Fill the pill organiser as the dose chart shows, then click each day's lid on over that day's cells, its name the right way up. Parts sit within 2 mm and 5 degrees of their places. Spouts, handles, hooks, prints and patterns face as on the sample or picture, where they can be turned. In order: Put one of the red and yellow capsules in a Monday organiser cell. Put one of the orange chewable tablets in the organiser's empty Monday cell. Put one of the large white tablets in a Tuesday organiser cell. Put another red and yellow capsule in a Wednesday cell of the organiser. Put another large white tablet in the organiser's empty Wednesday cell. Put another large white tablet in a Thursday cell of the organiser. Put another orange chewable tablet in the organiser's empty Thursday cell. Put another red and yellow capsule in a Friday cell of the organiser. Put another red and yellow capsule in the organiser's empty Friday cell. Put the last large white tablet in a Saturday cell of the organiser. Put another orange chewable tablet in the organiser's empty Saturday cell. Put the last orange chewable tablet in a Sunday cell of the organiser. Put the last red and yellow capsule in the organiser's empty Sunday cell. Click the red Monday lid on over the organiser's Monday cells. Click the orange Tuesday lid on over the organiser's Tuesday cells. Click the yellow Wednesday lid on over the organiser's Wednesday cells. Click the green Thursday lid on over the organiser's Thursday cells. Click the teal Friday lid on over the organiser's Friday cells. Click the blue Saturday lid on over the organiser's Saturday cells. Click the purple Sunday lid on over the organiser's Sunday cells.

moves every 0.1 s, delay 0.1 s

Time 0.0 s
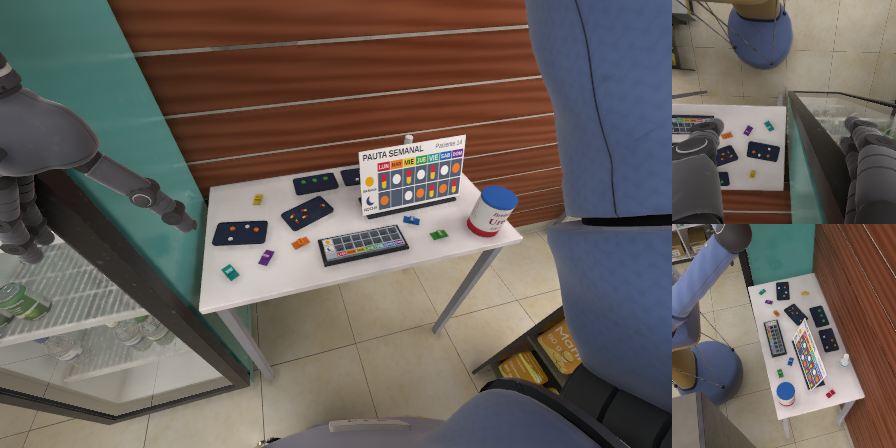C548 R426568309500600500402500479152t500408677i515590678m485590678e527459346

R499499499
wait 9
R499497498
R499491498e500492501
R499482499e500483501
R499476499e500478501
R500473498e501478500
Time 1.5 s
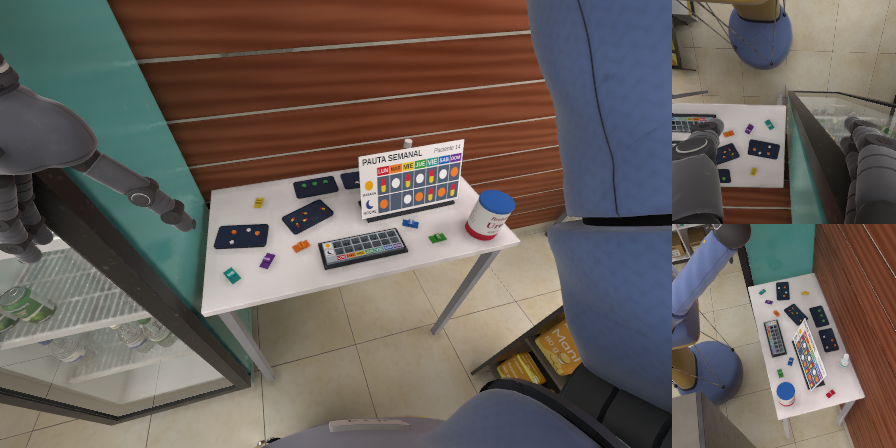C548 R426567309500600500402500479152t500408677i515590678m485590678e527459346

R500475498e501479500
R499478499e500480501
R499479499e499480501
R499481499e499481502
R499488498e498487503
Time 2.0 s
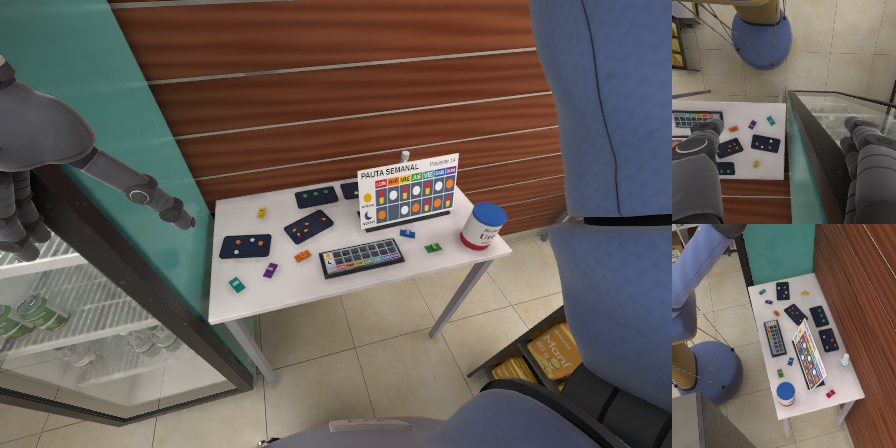C548 R426566309500600500402500479152t500408677i515590678m485590678e527459346

hold
hold
hold
hold
hold
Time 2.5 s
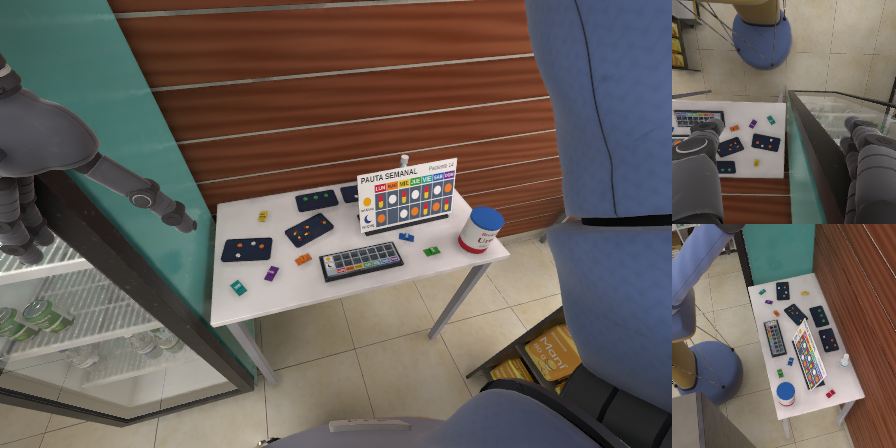C548 R426568309500600500402500479152t500408677i515590678m485590678e527459346

R503505501500497499500t500507500i500493500m500493500
R509513504499493499500t500512500i500488500m500488500
R517521509499489500500t500511500i500489500m500489500
R524528515499487501500t500509499i500490499m500490499
R531532523499486502500t500507499i500489499m500489499e532519522
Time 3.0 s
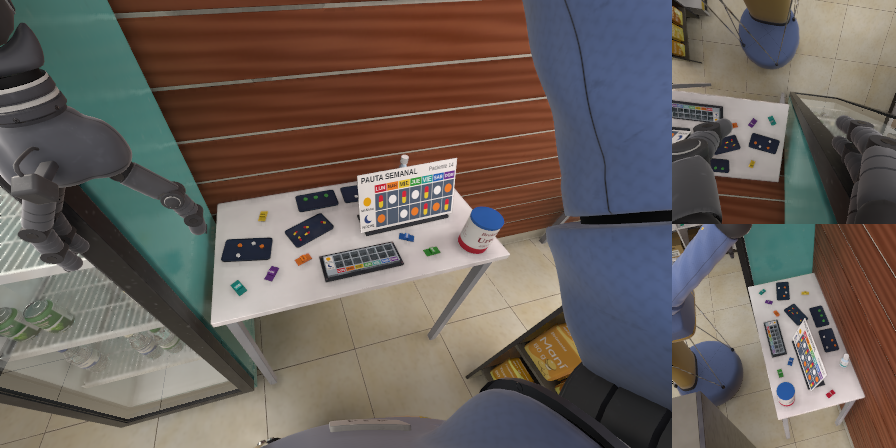C548 R431575312500600499405500467135t500421677i515578679m485578679e530462350

R535534530499487503500t500506500i500489500m500489500e541521523
R536533535500490504500t500506500i500488500m500488500
R536532540500492504500t500507500i500488500m500488500
R535531544500494503500t500508500i500488500m500488500
R533530547500496503500t500508500i500488500m500488500e548527516
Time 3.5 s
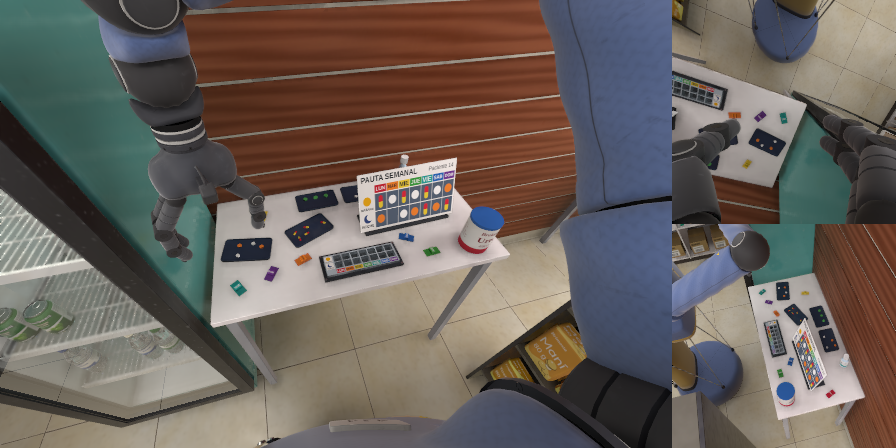C548 R450594331494600496414493449105t500432677i515559678m485559678e552474362

R531530550500497502500t500509500i500488498m500488498e543526512
R529530551t500509500i500488493m500488493e538526511
R527531552500499500500t500510500i500488487m500488487e533527510
R526532552500499499500t500509500i500487485m500487485e525525509
R525534552502499498500t500510497i500489489m500489489e517523508
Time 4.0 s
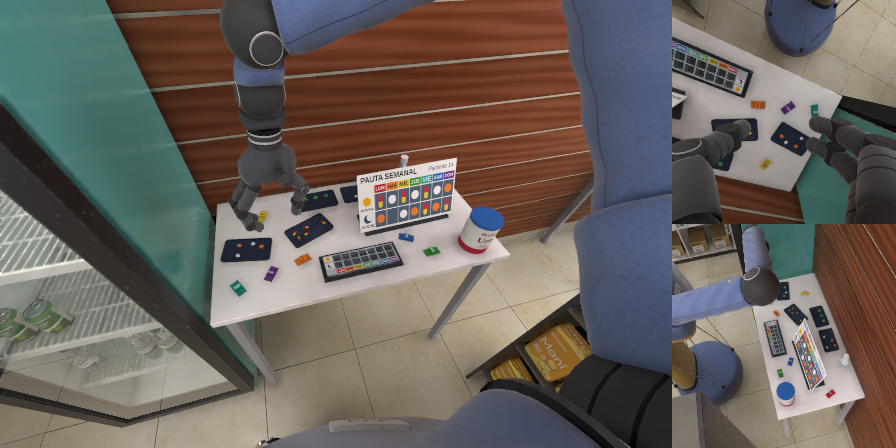C548 R467612359492599494417490445070t500446677i515538668m485538668e575489369

R524537552502499497500t500512490i500490495m500490495e510523508
R521537549503498496500t500512486i500491499m500491499e503520508
R518536544504498496500t500512486i500488500m500488500
R512530535504499496500t500510491i500493500m500493500
R507523524504499497500t500508496i500495500m500495500
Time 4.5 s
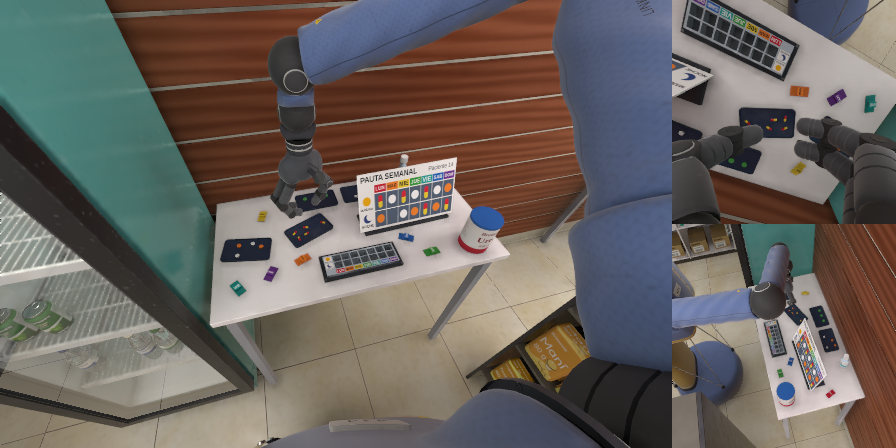C548 R480632386498600496419496442034t500465661i515522660m485522660e580501374

R502513514504499498500t500506499i500496500m500496500
R500506506t500505500i500497500m500497500
R499501501t500508500
hold
Rt500506500
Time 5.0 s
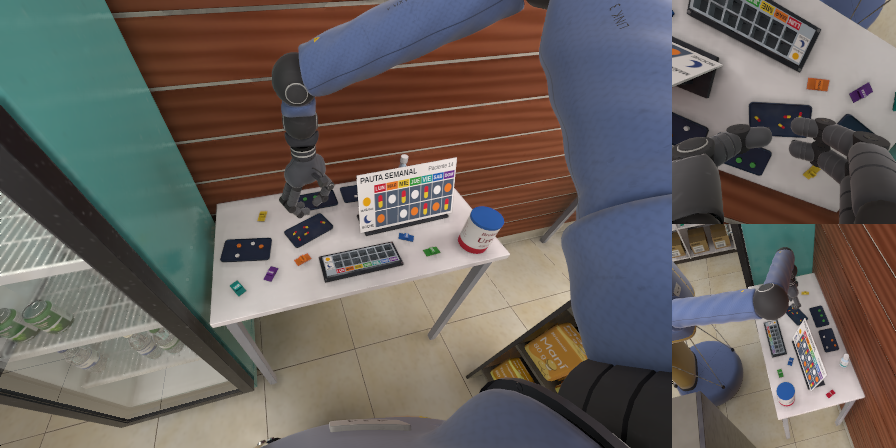C548 R481638391500600499419500441019t500476659i515517660m485517660e578505376

Rt500501500
Rt500501499i500498499m500498499
Rt500502500i500500499m500500499
R499498499t500502499i500498499m500498499
R498497498t500502500i500501500m500501500
Ri500501501m500501501
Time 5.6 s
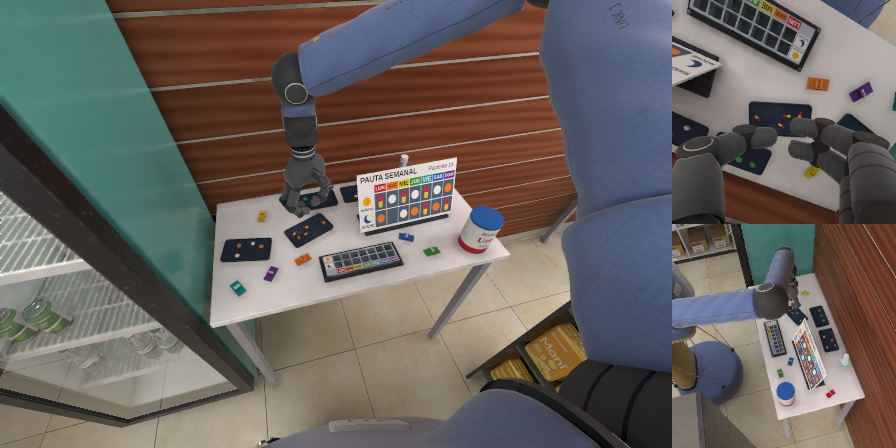C548 R481638391500600500419500441013t500481658i515516659m485516659e577505376

hold
hold
B500502499
B499512493
B497527484
B495541476
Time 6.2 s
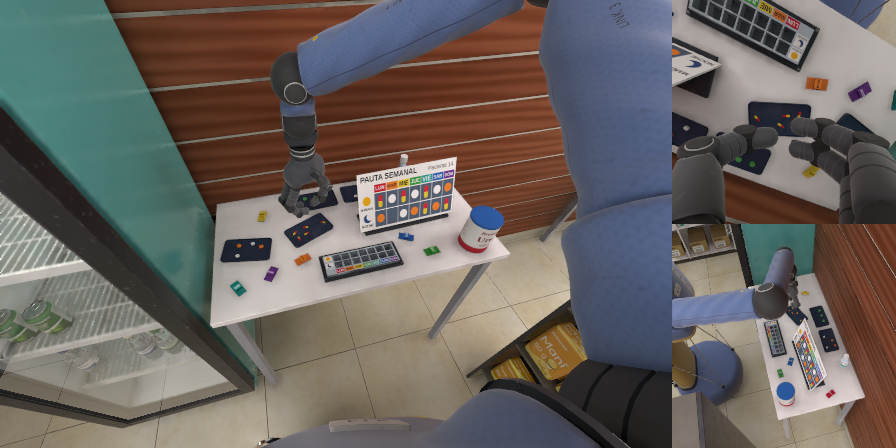C548 R480638391500600500419499441013t500481658i515517660m485517660e576504375

B495550471
B495555468
B495554468
B495549472
B496539478
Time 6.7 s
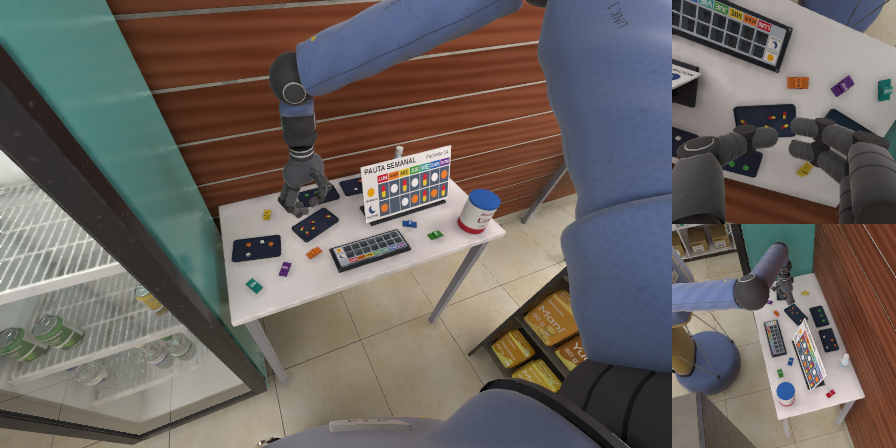C548 R481638391500600500419500441013t500481658i515517660m485517660e578505376

B497525485
B499511494
hold
hold
hold
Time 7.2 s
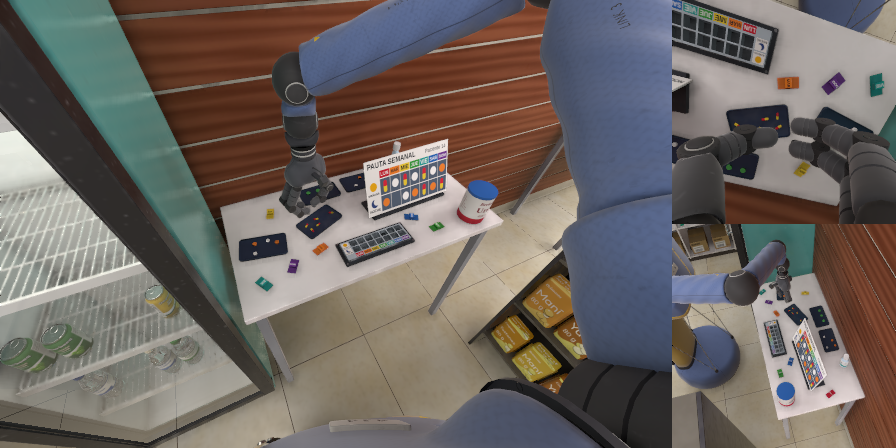C548 R481638392500600500419500441013t500481658i515517660m485517660e578505376

hold
hold
hold
hold
hold
